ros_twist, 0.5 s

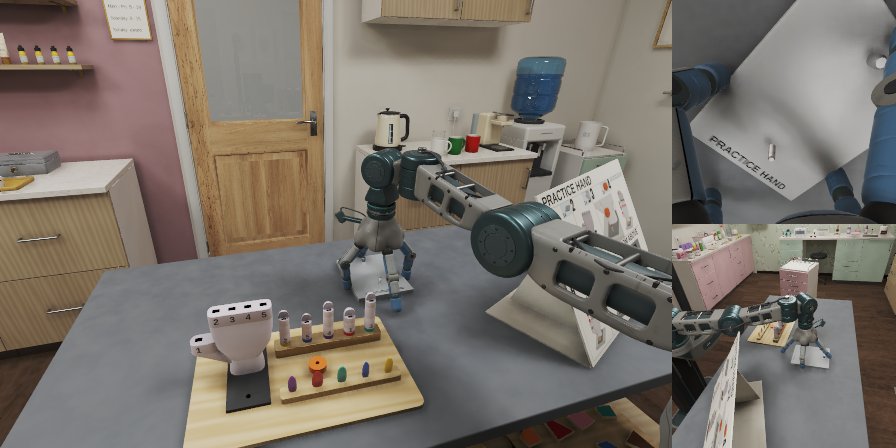R 668 21 878, 2 0 -100, 0 -100 0, 123, tips 0 -69 157, 111 0 149, 0 72 158, -107 0 151. Base. Camera 34 297 1322, 88 -25 -41, -27 -96 0

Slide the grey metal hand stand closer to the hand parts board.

twist: {linear: {x: -0.042, y: -0.011, z: 0.000}, angular: {x: 0.00, y: 0.00, z: 0.00}}
gripper: {position: 0.109}
thumb: {thumb_x: 0.000, thumb_y: -0.055, thumb_z: 0.009}
index: {index_x: 0.001, index_y: 0.000, index_z: -0.002}
middle: {middle_x: 0.000, middle_y: 0.085, middle_z: 0.021}
ring: {ring_x: 0.005, ring_y: 0.000, ring_z: 0.001}
cmd_vel: {linear: {x: 0.000, y: 0.000}, angular: {z: 0.000}}
